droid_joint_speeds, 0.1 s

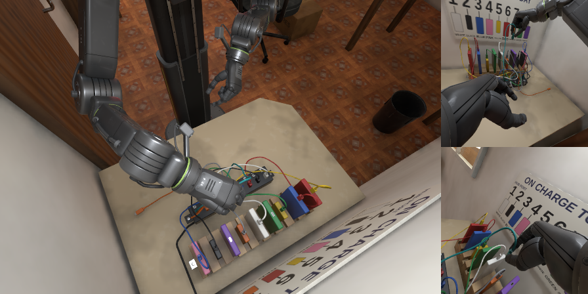R joints 27 34 -7 95 62 -66 -17, 594 -246 276, 21 28 -94, 83 46 32, 1, tips 13 30 104, 14 49 105, 6 38 53, -8 36 47, -19 35 42. L joints 0 12 -50 128 12 -64 64, 314 -116 205, -19 -73 -66, -98 17 10, 19, tips 12 -17 105, 13 -61 105, 6 -37 62, -8 -34 56, -18 -32 50. Torso joints 935. Base. Camera 671 -340 759, -35 25 -90, 57 82 1

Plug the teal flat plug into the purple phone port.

[0.27, -0.12, -0.08, -0.51, -0.40, 0.04, 0.41, 1.00, 0.000, 0.000, 0.000, 0.000, 0.000, 0.000, 0.000, 0.000, 0.000, 0.000, 0.000, 0.000, 0.000, 0.000, 0.000, 0.00, 0.00, 0.00, 0.00, -0.01, 0.00, 0.00, 0.77, 0.000, 0.000, 0.000, 0.000, 0.000, 0.000, 0.000, 0.000, 0.000, 0.000, 0.000, 0.000, 0.000, 0.000, 0.000, 0.000, 0.000, 0.000, 0.00]
